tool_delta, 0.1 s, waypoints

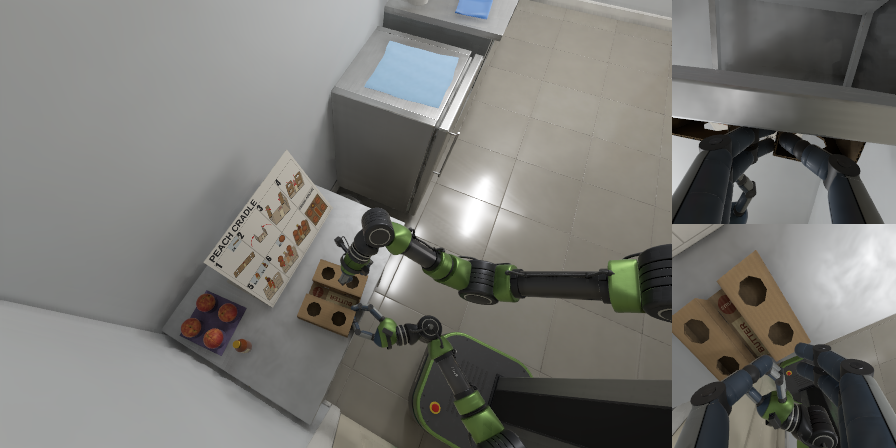R 19 905 272, 0 100 0, 74 0 67, 24, tips 0 -21 146, 12 20 147, -12 20 147. L 12 1013 171, -87 0 49, -49 3 -87, 2, tips 0 4 142, 12 -15 145, -12 -16 146. Base. Camera 1036, -4 90 44, 100 4 0

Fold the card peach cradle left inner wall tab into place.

R500500501499500499499t500500500i500501501m500501501 L501501495500500488517t500515502i500493501m500493500 B500500500
